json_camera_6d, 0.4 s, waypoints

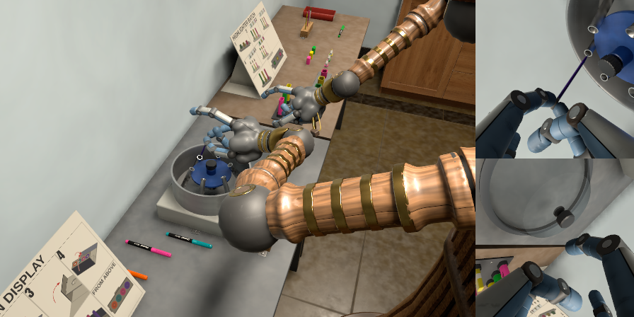R 152 -143 1518, -62 28 73, -59 -79 -19, 45, tips 0 31 133, 34 0 179, 0 95 179, -34 0 179. L -78 -60 1242, -80 -8 59, 38 70 61, 47, tips 0 -30 133, 11 0 178, 0 -97 179, -10 0 178. Base. Camera 1829, 2 -76 -65
{"right": {"position": [0.152, -0.143, 1.518], "rotation": [-0.526, 0.544, -0.654, -0.585, -0.789, -0.186], "gripper": 0.045, "thumb": [0.000, 0.031, 0.133], "index": [0.034, 0.000, 0.179], "middle": [0.000, 0.095, 0.179], "ring": [-0.034, 0.000, 0.179]}, "left": {"position": [-0.078, -0.060, 1.242], "rotation": [0.459, -0.713, 0.530, 0.377, 0.696, 0.611], "gripper": 0.047, "thumb": [0.000, -0.030, 0.133], "index": [0.011, 0.000, 0.178], "middle": [0.000, -0.097, 0.179], "ring": [-0.010, 0.000, 0.178]}, "base": [0.000, 0.000, 0.000]}

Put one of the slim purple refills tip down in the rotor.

{"right": {"position": [0.152, -0.143, 1.518], "rotation": [-0.526, 0.544, -0.654, -0.585, -0.789, -0.186], "gripper": 0.047, "thumb": [0.000, 0.031, 0.132], "index": [0.034, 0.000, 0.179], "middle": [0.000, 0.097, 0.178], "ring": [-0.034, 0.000, 0.179]}, "left": {"position": [-0.088, -0.044, 1.272], "rotation": [0.460, -0.723, 0.516, 0.386, 0.686, 0.617], "gripper": 0.047, "thumb": [0.000, -0.031, 0.133], "index": [0.005, 0.000, 0.175], "middle": [0.000, -0.097, 0.179], "ring": [-0.004, 0.000, 0.174]}, "base": [0.000, 0.000, 0.000]}
